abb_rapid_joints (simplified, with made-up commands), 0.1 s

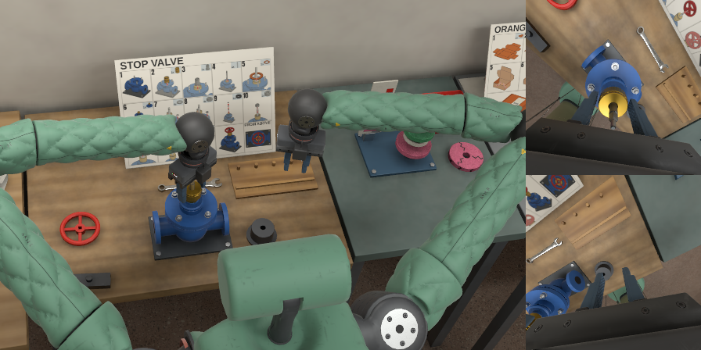R joints 123 58 -114 130 -75 82 90, 579 -238 992, 0 0 -100, -38 -93 0, 33. L joints 113 33 -105 125 -75 78 -62, 578 21 975, 0 0 -100, 51 -86 0, 54. Torso joints 553. Base. Camera -459 309 2437, 56 -25 -79, -29 -95 10
T_ROB_R: MoveAbsJ [122.7,57.7,-114.3,130.0,-75.0,82.3,89.8], v10, fine, tool0;
T_ROB_R: g_MoveTo 32.5;
T_ROB_L: MoveAbsJ [113.3,33.5,-104.5,124.5,-75.0,78.4,-62.1], v10, fine, tool0;
T_ROB_L: g_MoveTo 54.0;
Set_torso [553.2];
Set_base [0.0,0.0,0.0];

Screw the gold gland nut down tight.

T_ROB_R: MoveAbsJ [122.7,57.7,-114.3,130.0,-75.1,82.3,89.8], v10, fine, tool0;
T_ROB_L: MoveAbsJ [115.4,33.0,-106.9,124.7,-74.4,76.2,-33.5], v100, fine, tool0;
Set_base [0.1,0.0,0.0];
